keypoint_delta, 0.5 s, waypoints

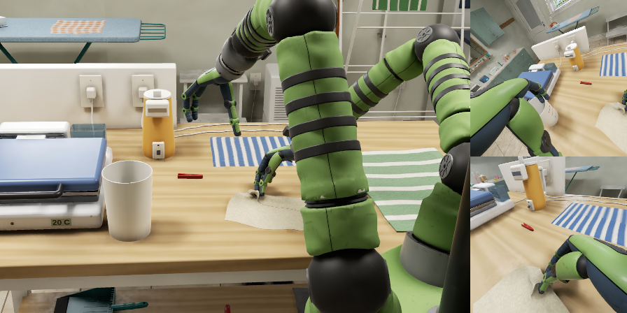R 98 900 1644, -45 80 -40, -44 19 88, 4, tips 16 26 147, 15 57 144, 7 33 82. L -31 608 1423, 0 100 0, 77 0 -64, 118, tips 15 27 141, 23 -110 144, 6 -110 144. Camera 923, 1 44 90, 100 -3 0

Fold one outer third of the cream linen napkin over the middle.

R496501505504498494508499486t499506499i500489499m500500500 L500500500500500500500500500
